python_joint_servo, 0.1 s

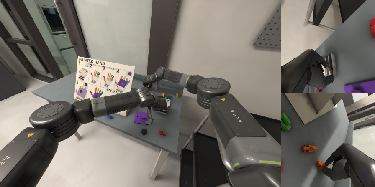R joints 101 27 -112 43 127 -38 -67, 755 -245 27, 38 -21 -90, 49 87 0, 0, tips 15 36 125, 16 54 126, 6 43 74, -10 40 66, -22 39 59. L joints 92 -4 -92 76 69 -44 -19, 508 -233 26, 48 -7 -87, 12 99 -1, 5, tips 15 -32 125, 15 -62 125, 6 -44 74, -10 -40 66, -21 -40 60. Torso joints 214. Base. Head -14 32. Camera 142 -23 472, 76 -20 -62, -24 -97 3
right.servo_j([1.757, 0.464, -1.948, 0.745, 2.209, -0.661, -1.164])
right.gripper.move(0.000)
right.move_thumb(0.015, 0.036, 0.125)
right.move_index(0.016, 0.054, 0.126)
right.move_middle(0.006, 0.043, 0.074)
right.move_ring(-0.010, 0.040, 0.066)
right.move_little(-0.022, 0.039, 0.059)
left.servo_j([1.604, -0.078, -1.601, 1.321, 1.203, -0.762, -0.335])
left.gripper.move(0.005)
left.move_thumb(0.015, -0.032, 0.125)
left.move_index(0.015, -0.062, 0.125)
left.move_middle(0.006, -0.044, 0.074)
left.move_ring(-0.010, -0.040, 0.066)
left.move_little(-0.021, -0.040, 0.060)
torso.move(0.214)
base.move(0.000, 0.000, 0.000)
head.move(-0.240, 0.551)

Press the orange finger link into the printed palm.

right.servo_j([1.776, 0.472, -1.949, 0.759, 2.200, -0.673, -1.149])
right.move_thumb(0.016, 0.043, 0.123)
right.move_index(0.017, 0.048, 0.124)
right.move_middle(0.006, 0.043, 0.071)
right.move_ring(-0.010, 0.040, 0.063)
right.move_little(-0.021, 0.039, 0.056)
left.servo_j([1.601, -0.080, -1.605, 1.316, 1.207, -0.766, -0.340])
left.gripper.move(0.006)
left.move_thumb(0.016, -0.032, 0.125)
left.move_index(0.015, -0.063, 0.126)
left.move_middle(0.006, -0.043, 0.074)
